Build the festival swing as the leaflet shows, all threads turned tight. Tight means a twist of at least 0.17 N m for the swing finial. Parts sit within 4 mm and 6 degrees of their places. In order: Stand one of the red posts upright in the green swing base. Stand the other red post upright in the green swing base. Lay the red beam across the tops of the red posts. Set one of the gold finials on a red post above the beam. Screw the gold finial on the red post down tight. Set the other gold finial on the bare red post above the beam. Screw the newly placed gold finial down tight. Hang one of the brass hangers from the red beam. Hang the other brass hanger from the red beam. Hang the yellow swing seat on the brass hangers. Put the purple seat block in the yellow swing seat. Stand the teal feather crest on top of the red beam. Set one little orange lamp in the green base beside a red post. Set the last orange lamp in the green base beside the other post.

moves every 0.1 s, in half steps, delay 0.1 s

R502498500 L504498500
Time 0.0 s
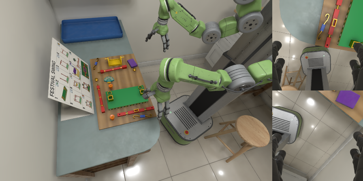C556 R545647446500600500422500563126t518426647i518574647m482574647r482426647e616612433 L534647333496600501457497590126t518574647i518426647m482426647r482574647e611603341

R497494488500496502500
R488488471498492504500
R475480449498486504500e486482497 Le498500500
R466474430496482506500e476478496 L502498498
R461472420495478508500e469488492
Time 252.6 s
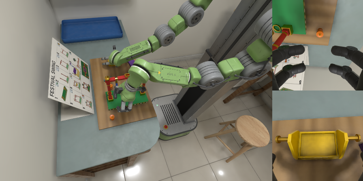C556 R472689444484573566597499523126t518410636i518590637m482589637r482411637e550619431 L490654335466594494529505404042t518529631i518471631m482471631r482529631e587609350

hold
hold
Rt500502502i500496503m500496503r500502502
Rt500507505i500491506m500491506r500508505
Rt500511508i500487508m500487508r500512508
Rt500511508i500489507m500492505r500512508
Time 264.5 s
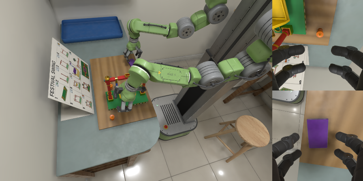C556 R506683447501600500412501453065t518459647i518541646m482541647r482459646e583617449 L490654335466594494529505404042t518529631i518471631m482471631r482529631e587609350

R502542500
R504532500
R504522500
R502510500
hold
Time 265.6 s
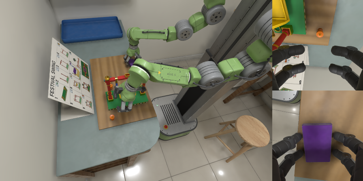C556 R506694446500600500412500453056t518464647i518536647m482537647r482464646e582621449 L490654335466594494529505404042t518529631i518471631m482471631r482529631e587609350

Rt500505500i500495500m500495500r500505500
Rt500505500i500495500m500495500r500505500
Rt500501500i500499500m500499500r500501500
Rt500507498i500490498m500490498r500509498
Rt500513496i500480495m500481495r500518495
Rt500517495i500475493m500475493r500524493
hold
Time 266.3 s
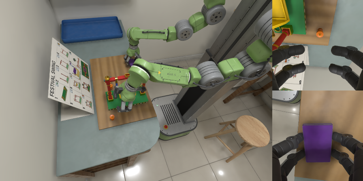C556 R506694446500600500412500453047t518469646i518532646m482532646r482469646e582621449 L490654335466594494529505404042t518529631i518471631m482471631r482529631e587609350

hold
R502480500
R502458498500498502500
R499434492498494500500
R499422480494488498500
R491434450486468499500
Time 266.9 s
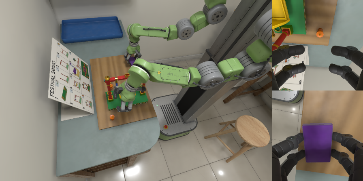C556 R506686446500600499412499452046t518470646i518532646m482531646r482469646e583618449 L490654335466594494529505404042t518529631i518471631m482471631r482529631e587609350

R485458419480448497500
R480474403476438500500
R478480401472436502500 L500500500
R480482401470436506500
R480482399470436508500
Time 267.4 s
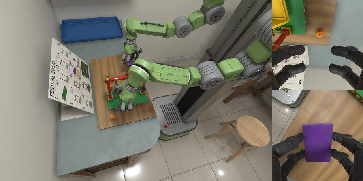C556 R502675425505598482443488419046t518470646i518532646m482531646r482469646e575614447 L490654335466594494529505404042t518529631i518471631m482471631r482529631e586609350

R482482399469438512500
R482482399469440514500
R482482401469442518500
R480484407469446520500
R485488427473458516500
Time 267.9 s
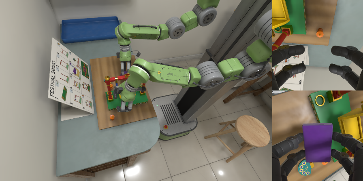C556 R497670397511591460498460408046t518470646i518532646m482531646r482469646e564614442 L490654335466594494529504404042t518529631i518471631m482471631r482529631e587609350

R491490448481470511500
R496494472489484509500
hold
hold
hold
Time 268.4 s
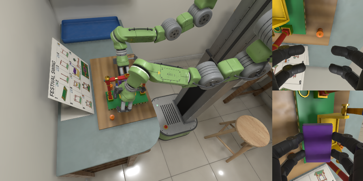C556 R494668384514586450524448418046t518469646i518532646m482531646r482469646e559614439 L490654335466594494529505404042t518529631i518471631m482471631r482529631e587609350

R507500484
R512502463502498498500
R515502455
R515502455
R514506461502500500500
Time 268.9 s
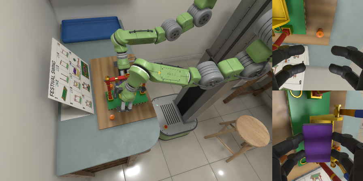C556 R496669378515586451524449418046t518469646i518532646m482531646r482469646e559614436 L490654335466594494529505404042t518529631i518471631m482471631r482529631e587609350

R510508469
R507510484502500502500
R504510498504500502500
R502508502506500502500
R502504502504500502500
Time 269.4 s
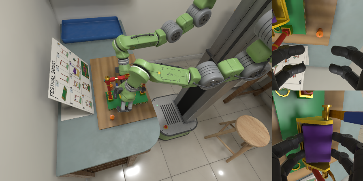C556 R498671371515587453524451416046t518469646i518532646m482531646r482469646e559614433 L490654335466594494529505404042t518529631i518471631m482471631r482529631e587609350

R502502502504500502500
R502502502506500502500
R502500500506500502500
R502500502504500502500
R502500502504500502500
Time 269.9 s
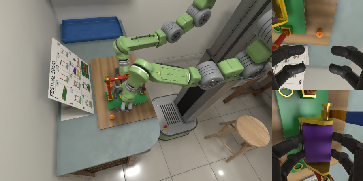C556 R498673371513590458525456414046t518470646i518532646m482531646r482469646e559614432 L490654335466594494529505404042t518529631i518471631m482471631r482529631e587609350

R502500502504500502500
R500498502504500502500
R500498504504500502500
R502500502504500502500
R502500502504500502500
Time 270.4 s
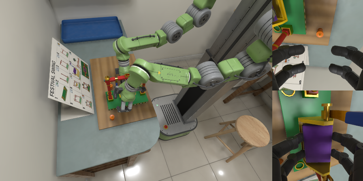C556 R498673372512591461526460412046t518470646i518532646m482531646r482469646e559614432 L490654335466594494529505404042t518529631i518471631m482471631r482529631e587609350

hold
hold
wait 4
R504498502
hold
hold
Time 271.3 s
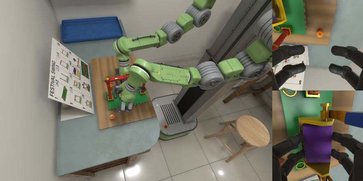C556 R498673372511592463526461412046t518470646i518532646m482531646r482469646e559614431 L490654335466594494529505404042t518529631i518471631m482471631r482529631e587609350

hold
Rt500508498i500487497m500488497r500512498
Rt500501500i500499500m500499500r500501500
Rt500499500i500501500m500501500r500499500
Rt500499500i500501500m500501500r500499500
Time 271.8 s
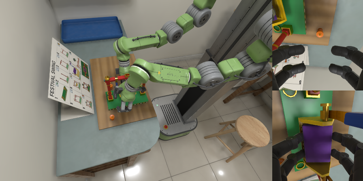C556 R498673372511592463526461412049t518468647i518533647m482533647r482468646e559614431 L490654335466594494529505404042t518529631i518471631m482471631r482529631e587609350

Rt500498500i500502500m500502500r500498500
Rt500498500i500502500m500502500r500498500
Rt500493500i500506500m500506500r500493500
Rr500494500
hold
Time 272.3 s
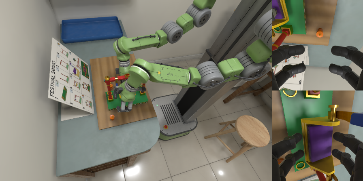C556 R498673372511592463526461412059t518463647i518537647m482537647r482463646e559614431 L490654335466594494529505404042t518529631i518471631m482471631r482529631e587609350

hold
hold
hold
hold
hold
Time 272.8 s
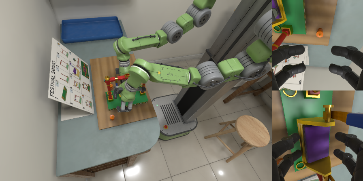C556 R498673372511592463526461412064t518460646i518540647m482540647r482460646e559614431 L490654335466594494529505404042t518529631i518471631m482471631r482529631e587609350

hold
hold
hold
hold
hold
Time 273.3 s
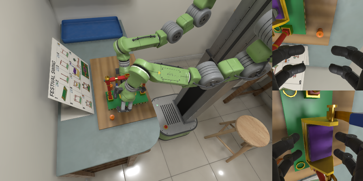C556 R498673372511592463526461412064t518460646i518540647m482540647r482460646e559614431 L490654335466594494529505404042t518529631i518471631m482471631r482529631e587609350

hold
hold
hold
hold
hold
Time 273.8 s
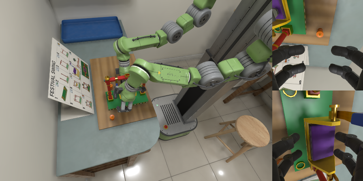C556 R498673372511592463526461412064t518460646i518540647m482540647r482460646e559614431 L490654335466594494529505404042t518529631i518471631m482471631r482529631e587609350

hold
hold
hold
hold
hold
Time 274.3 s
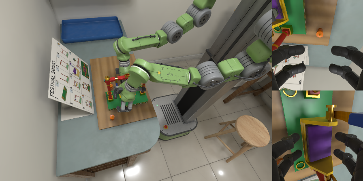C556 R498673372511592463526461412064t518460646i518540647m482540647r482460646e559614431 L490654335466594494529505404042t518529631i518471631m482471631r482529631e587609350

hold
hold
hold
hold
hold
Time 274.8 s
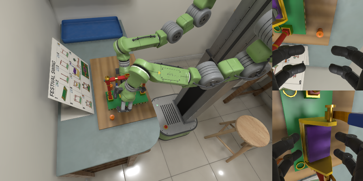C556 R498673372511592463526461412064t518460646i518540647m482540647r482460646e559614431 L490654335466594494529505404042t518529631i518471631m482471631r482529631e587609350

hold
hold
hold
R499490512
R494482524
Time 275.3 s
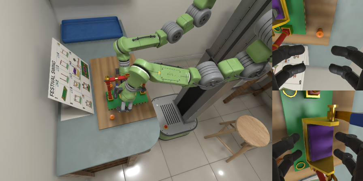C556 R498673372511592463526461412064t518460646i518540647m482540647r482460646e559614431 L490654335466594494529505404042t518529631i518471631m482471631r482529631e587609350

R489476543e495500512 Le498498500
R486472559e493498518
R479466573500498500500e491490523
R473468578500492502500e485488523 Le496504500
R463492554497474512500
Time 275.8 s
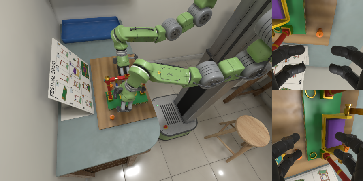C556 R493665387511592463527461412064t518460646i518540647m482540647r482460646e559612436 L490654335466594494529505404042t518529631i518471631m482471631r482529631e587608350

R455516519493454522500
R451530493492444529500
R453536483492442531500
R457534481492444531500
R461532480492448529500
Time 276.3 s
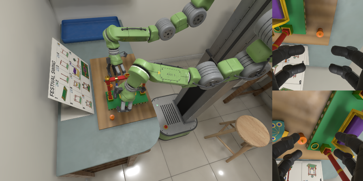C556 R480671390509592461570466438064t518460646i518540647m482540647r482460646e550613437 L490654335466594494529505404042t518529631i518471631m482471631r482529631e587609350

R469526484494458524500
R477518489497470518500
R490510495499484510500
hold
hold
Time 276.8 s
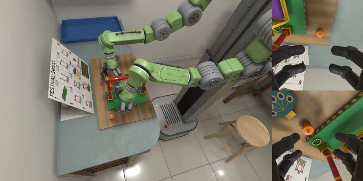C556 R473677387507591459590476463064t518460646i518540647m482540647r482460646e543612434 L490654335466594494529505404042t518529631i518471631m482471631r482529631e587609350

hold
R504522500500502502500
R504546500
R504556500
R502552500
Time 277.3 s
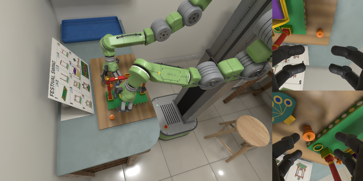C556 R474684386506591459590477462064t518460646i518540647m482540647r482460646e543614434 L490654335466594494529505404042t518529631i518471631m482471631r482529631e587609350

R504538502
R502522506
R501508514
R500500524
R498498528
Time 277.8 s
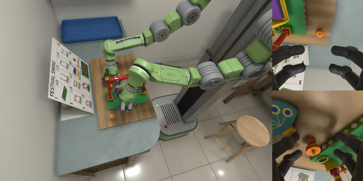C556 R473691388506591459590477462064t518460646i518540647m482540647r482460646e542615435 L490654335466594494529505404042t518529631i518471631m482471631r482529631e587609350

R498498526
R501498516
hold
hold
hold
hold
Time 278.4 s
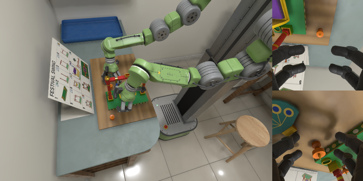C556 R473691393506591459590477462064t518460646i518540647m482540647r482460646e542615437 L490654335466594494529505404042t518529631i518471631m482471631r482529631e587609350

R502486496
R504470494
R502456498
R502452504
R502456506
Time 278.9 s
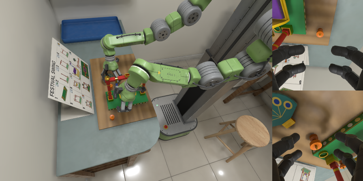C556 R473684392505591459590478462064t518460646i518540647m482540647r482460646e544615437 L490654335466594494529505404042t518529631i518471631m482471631r482529631e587609350

R502468504
R500480502500500500500
hold
hold
hold
Rt500498501i500502501m500502501r500498501
